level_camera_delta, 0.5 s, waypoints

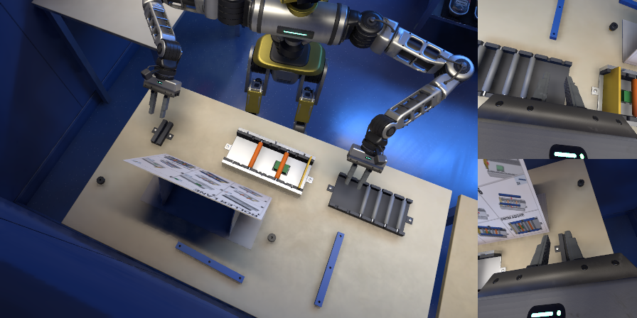R -267 978 592, -27 70 -66, -93 0 38, 30. L 388 1040 362, -27 74 -61, -92 0 40, 29. Base. Camera 1979, 1 92 40, 100 -1 0

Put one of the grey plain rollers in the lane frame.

R500500500 L563520475500500500500 B500500500
